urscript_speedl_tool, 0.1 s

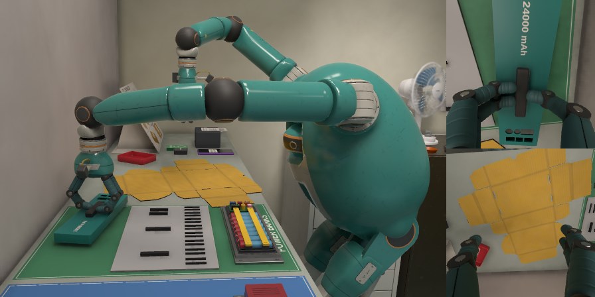R -112 176 1280, 0 100 0, 10 0 -99, 126, tips 0 -75 146, 12 74 147, -12 74 147. L -290 357 894, 0 100 0, -100 0 7, 12, tips 0 16 129, 12 -13 130, -12 -13 130. Base. Camera 386, 1 22 98, 100 -3 0

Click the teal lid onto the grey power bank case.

speedl(in_tool([0.000, 0.000, 0.000, 0.00, 0.00, 0.00]), a=5) # right
rq_move(0) # right
set_thumb([0.000, 0.000, 0.000]) # right
set_index([0.000, 0.000, 0.000]) # right
set_middle([0.000, 0.000, 0.000]) # right
speedl(in_tool([0.001, -0.014, -0.079, 0.00, 0.00, 0.00]), a=5) # left
rq_move(255) # left
set_thumb([0.000, 0.000, 0.000]) # left
set_index([0.000, 0.000, 0.000]) # left
set_middle([0.000, 0.000, 0.000]) # left
set_base([0.000, 0.000, 0.00])
